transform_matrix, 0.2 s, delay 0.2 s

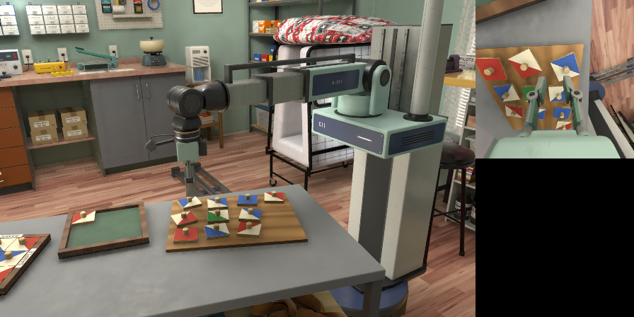R 728 99 71, 0 0 -100, -39 -92 0, 31. Base. Camera 1031 948 475, -44 -83 -34, -88 47 -3
matrix: 0.921 -0.390 0.002 0.728 -0.390 -0.921 -0.004 0.099 0.003 0.003 -1.000 0.071; gripper: 0.031
base: 0.000 0.000 0.000

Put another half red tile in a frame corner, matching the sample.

matrix: 0.879 -0.478 -0.001 0.599 -0.478 -0.879 0.002 0.138 -0.002 -0.001 -1.000 0.071
